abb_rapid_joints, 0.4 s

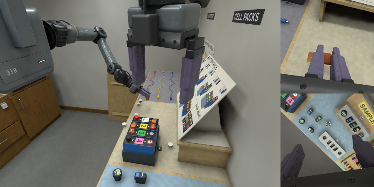R joints 134 12 -139 62 -77 56 -110, 603 -217 453, 2 6 -100, 85 -53 -2, 94. L joints 65 82 -115 119 19 -37 -97, 484 398 107, 83 3 -56, 4 -100 0, 17. Torso joints 775. Base. Camera 621 -468 563, -19 87 -45, 98 20 -2
T_ROB_R: MoveAbsJ [133.6,12.4,-138.8,62.2,-77.1,55.6,-109.8], vmax, fine, tool0;
T_ROB_R: g_MoveTo 94.0;
T_ROB_L: MoveAbsJ [65.0,82.1,-114.8,118.9,19.4,-37.1,-96.7], vmax, fine, tool0;
T_ROB_L: g_MoveTo 17.0;
Set_torso [774.7];
Set_base [0.0,0.0,0.0];

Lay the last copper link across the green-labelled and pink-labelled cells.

T_ROB_L: MoveAbsJ [70.4,70.8,-116.0,124.3,16.9,-53.1,-94.3], vmax, fine, tool0;
T_ROB_L: g_MoveTo 11.2;
Set_base [0.0,0.2,0.0];
